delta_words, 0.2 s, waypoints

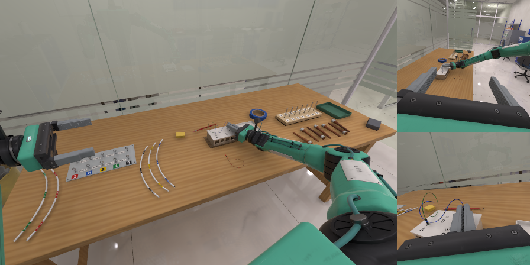R 167 573 801, -74 0 68, 68 3 73, 3. L -283 285 353, 89 7 46, 45 10 -89, 110. Camera 651, 0 61 79, 100 0 0

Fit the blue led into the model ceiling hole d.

R right 1 down 6 away 3 tipaway 0 close 3 L right 0 tipaway 0
